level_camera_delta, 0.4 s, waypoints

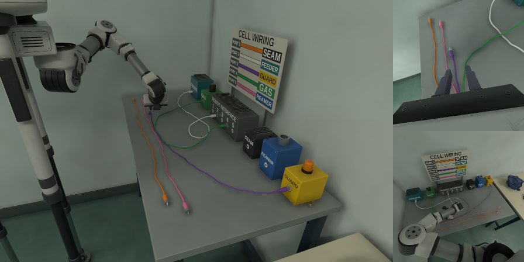R -202 504 1175, -17 70 69, 97 1 23, 32. Base. Camera 583, 1 48 88, 100 -3 0

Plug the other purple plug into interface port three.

R469518546500489500500 B500500500
